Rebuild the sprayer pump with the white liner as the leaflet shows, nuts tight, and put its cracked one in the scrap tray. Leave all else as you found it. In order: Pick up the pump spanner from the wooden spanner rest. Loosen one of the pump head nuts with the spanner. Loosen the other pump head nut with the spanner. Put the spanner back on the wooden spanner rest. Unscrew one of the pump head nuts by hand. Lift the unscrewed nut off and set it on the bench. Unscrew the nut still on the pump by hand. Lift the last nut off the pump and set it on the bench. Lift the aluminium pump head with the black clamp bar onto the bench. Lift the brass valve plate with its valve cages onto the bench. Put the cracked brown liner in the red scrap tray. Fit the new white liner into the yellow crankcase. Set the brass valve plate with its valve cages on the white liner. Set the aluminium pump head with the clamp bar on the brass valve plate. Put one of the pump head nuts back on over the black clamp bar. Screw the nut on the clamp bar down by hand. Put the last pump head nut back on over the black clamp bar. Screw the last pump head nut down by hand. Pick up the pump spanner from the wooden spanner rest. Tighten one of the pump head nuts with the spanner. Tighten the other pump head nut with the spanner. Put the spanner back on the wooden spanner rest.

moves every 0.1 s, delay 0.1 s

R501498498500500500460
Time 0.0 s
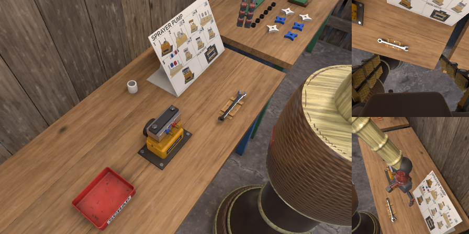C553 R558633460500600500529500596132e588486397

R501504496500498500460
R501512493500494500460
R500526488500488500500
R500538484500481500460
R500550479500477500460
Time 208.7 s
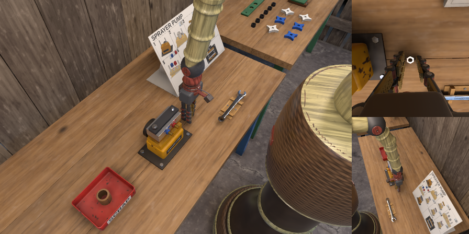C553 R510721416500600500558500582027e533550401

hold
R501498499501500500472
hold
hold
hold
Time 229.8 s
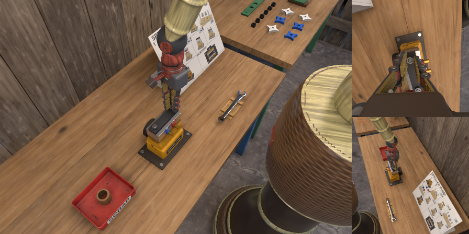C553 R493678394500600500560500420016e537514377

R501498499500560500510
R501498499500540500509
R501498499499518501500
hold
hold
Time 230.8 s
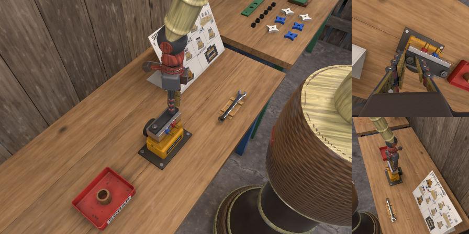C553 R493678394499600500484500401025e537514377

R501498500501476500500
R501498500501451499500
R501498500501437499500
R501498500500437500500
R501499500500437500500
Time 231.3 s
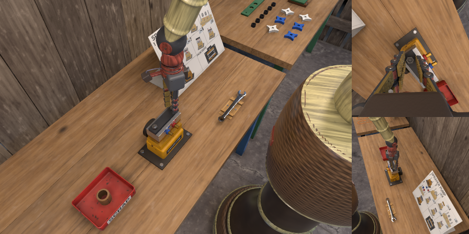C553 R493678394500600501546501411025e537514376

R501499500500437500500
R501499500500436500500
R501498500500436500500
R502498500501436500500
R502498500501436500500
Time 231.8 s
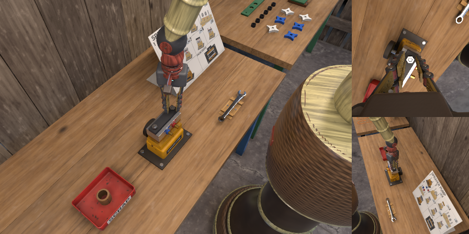C553 R493678394500600500600500500025e537514376

R502499500501437500500
R501498500500437499500
R501498500500437499500
R500498501500436500500
R501499501501436500500
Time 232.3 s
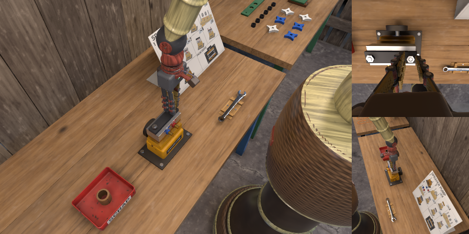C553 R493678394500600500536500593025e537514376

R501499500501436500500
R501499499501436500500
R501498500500437500500
R502498500500437500500
R501498501500437500500
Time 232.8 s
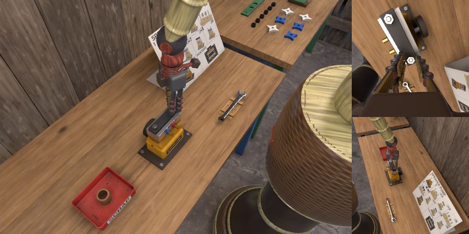C553 R493678394500600500433500574025e537514376

R501499500501436500500
R501499500501436500500
R502499500501436500500
R501498500500440500487
R501498500500460500500
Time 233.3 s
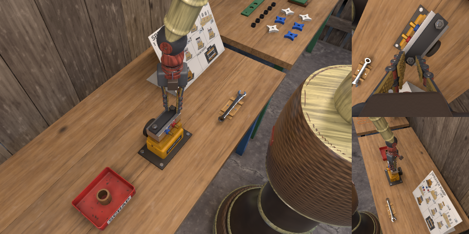C553 R493678394499600500401500485025e537514376

R501498500500482500500
hold
hold
hold
R501499500500504500500
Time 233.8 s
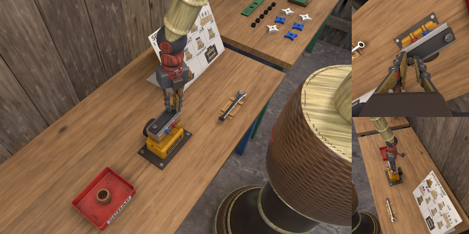C553 R493678394500600500408500460017e537514376

R501499500500524500500
R501499500500547500494
R501499500500561500500
R502499500500563500500
R502499500499563501500
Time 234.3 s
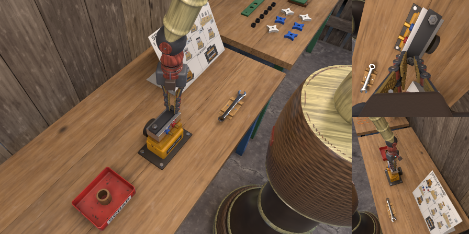C553 R493678394500600501403500523016e537514376

R502499500499563501500
R502499500499564501500
R502499500499564500500
R503499500499564500500
R503499500499564500500
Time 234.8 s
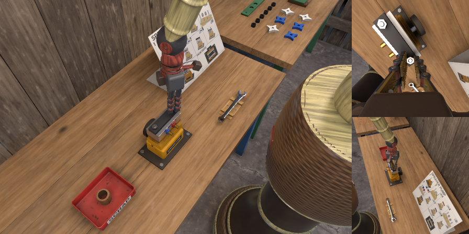C553 R493678394499600500476499597016e537514376

R503499499499564500500
R503499499499563500500
R503499499499563500500
R503499499499563500500
R502499498499564500500
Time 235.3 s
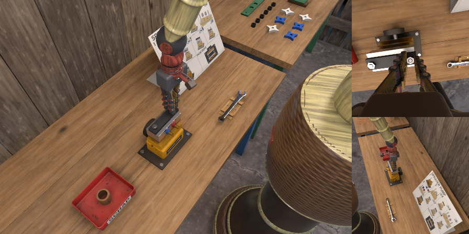C553 R493678394500600501582500557016e537514376

R502499498499564501500
R502499498499564501500
R502499498499564501500
R502499498499563501500
R501499498499563501500
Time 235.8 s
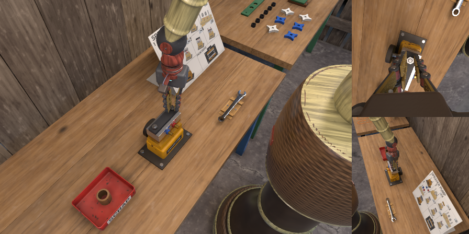C553 R493678394500600501593501462016e537515376

R501499498499564501500
R501499499499564500500
R501499499499563500500
R501499499499559500510
R501498499500540501509
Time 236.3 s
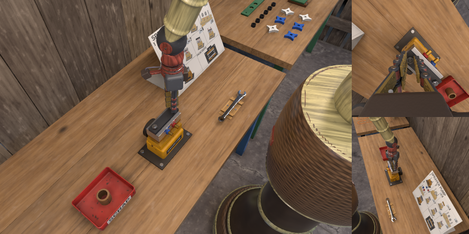C553 R493678394500600500510500400016e537515376

R501498499500519501500
hold
Re492502504
hold
hold
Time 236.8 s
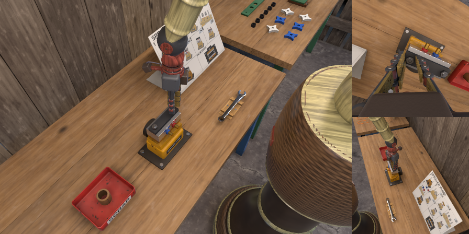C553 R493678394499600501483500401025e537514376

hold
hold
hold
R501499500
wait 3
R501498500500477500500
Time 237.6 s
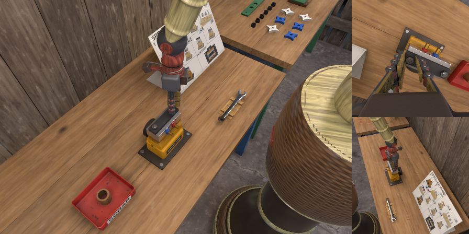C553 R493678394499600501484500401025e536514376

R501498500500454500500
R500498500500440499500
R501499500500439499500
R501499500501439500500
R502499500500439500500
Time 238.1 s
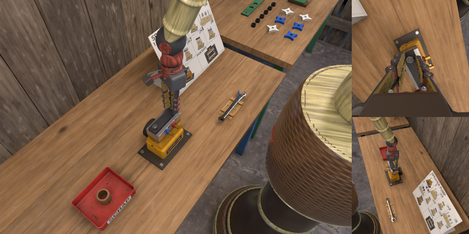C553 R493678394500600500569500427025e536515376

R501498500500439500500
R501498501500439500500
R501498501500440500500
R501498500501440500500
R501498500501439500500
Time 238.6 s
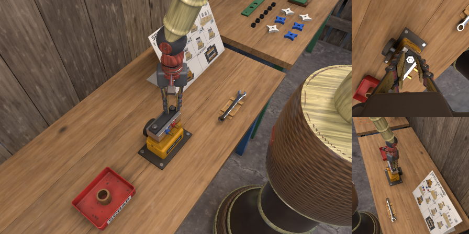C553 R493678394500600500599500513025e536514377

R502499500500439500500
R501499500500439500500
R501499500500439500500
R501498500501439500500
R501498501501440500500
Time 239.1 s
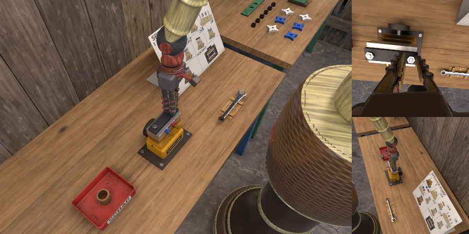C553 R493678394499600500538500593025e536515377

R501498500501440500500
R501499500501439500500
R502499500501439499500
R502499500500443499487
R501498500500462500500
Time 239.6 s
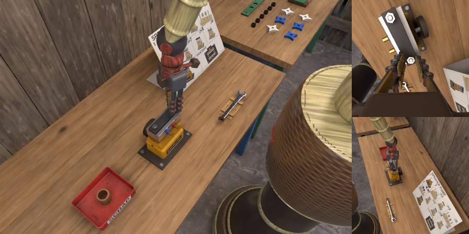C553 R493678394500600501439499579025e536515376

R501498500500482500500
hold
hold
hold
R502499500500504500500
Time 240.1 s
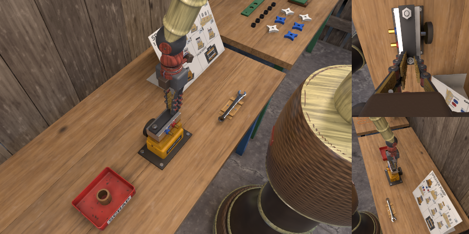C553 R493678394500600500421500562017e536514376

R502499500500523500500
R502499500499544501494
R502499500499557501500
R502499500499560500500
R502499499499560500500
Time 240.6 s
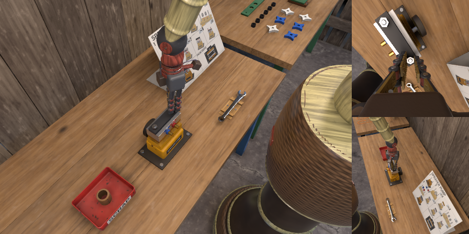C553 R493678394499600500470499595016e537514377

R502499499499560500500
R502499499499560500500
R502499499499560500500
R502499499499560500500
R502499498499560500500
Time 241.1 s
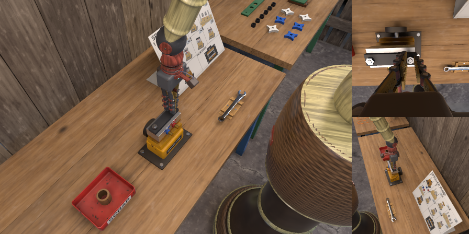C553 R493678394500600501574500568016e536514376

R502499498499560501500
R502499498499559501500
R501499498499559501500
R501499498499560500500
R501499498499560500500
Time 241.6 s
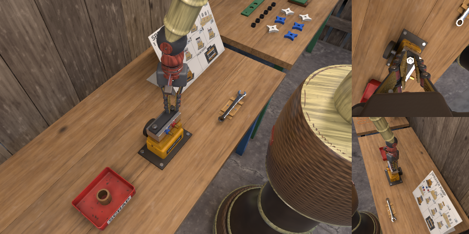C553 R493678394500600501598500482016e536514376

R501499498499560501500
R501499498499560501500
R500499498499557501510
R500499499499538500509
R500499499500518500500
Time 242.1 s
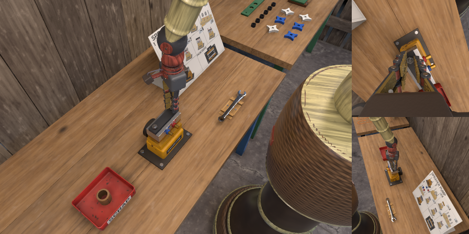C553 R493678394499600500538500408017e537515377

hold
hold
hold
hold
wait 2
R503488501500498500509
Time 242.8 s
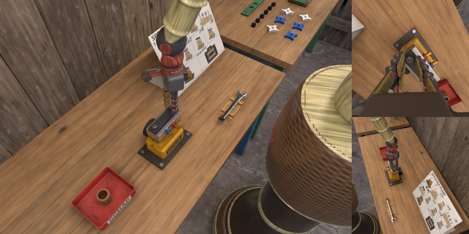C553 R493678394500600501531501405025e536515376

R506480503500494500500
R513479507500483500500
R522489511500472500500
R530498517500459500500
R536504520500449499500
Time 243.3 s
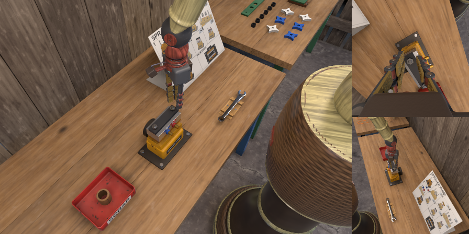C553 R498672396499600501551501414032e541509377

R538511521500444499500
R536518520501443500500
R535523519501443500500
R534524519501442499500
R535524519501442499500
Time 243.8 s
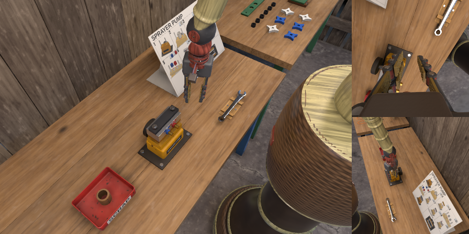C553 R516680407499600500600501498034e547514389

R535523519501443500500
R535523518501443500500
R535523518501443500500
R535523518501443499500e508521527
R533522518501443500500
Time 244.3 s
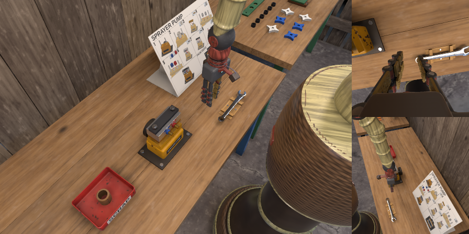C553 R531692416499600500564501576034e551521400

R532522518501444500500
R533523518501444500500
R534522517501444500500
R533521516501446500500
R530520515501449500500
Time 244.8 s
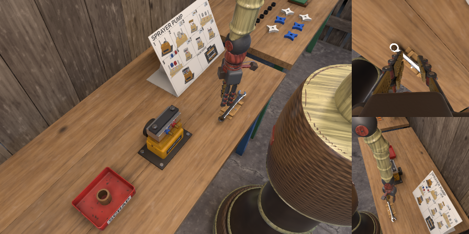C553 R548704425500600500475500597034e558531414

R525517513500457500500
R517510511501468500500
R510504506501481500500
R504500502e512506483
Re508504484
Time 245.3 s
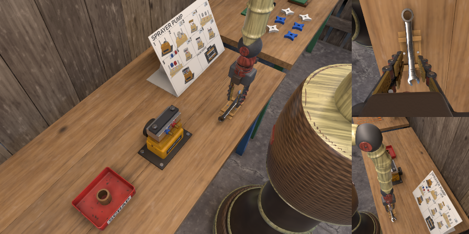C553 R559712431499600500421500561034e565539423

Re507504484
Re507504485
R502499499
hold
R501500499
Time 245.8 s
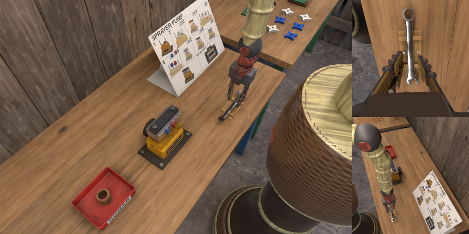C553 R559712432500600500420500560034e565539422

R499504499500499500500
R499510498
R499513498
R500512498
R501510498
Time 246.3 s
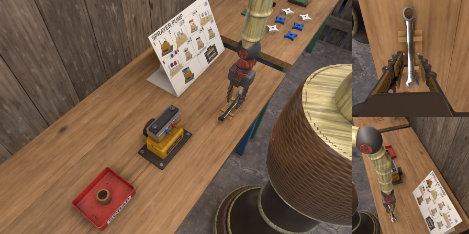C553 R558716431500600500420500560034e564543423

R501509498
R501505499
hold
hold
R501498499501500500466
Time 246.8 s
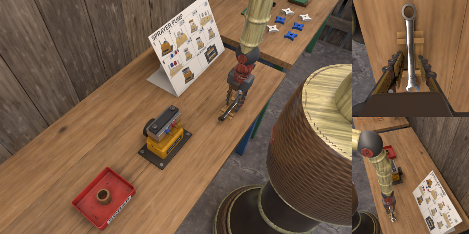C553 R558720431500600500420500560034e565547423

hold
R501498498500500500500
hold
R500499499
hold
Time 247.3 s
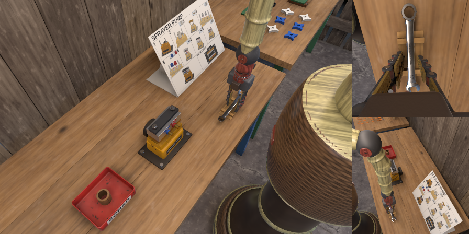C553 R558720431500600500420500560033e565547422

hold
hold
hold
hold
hold
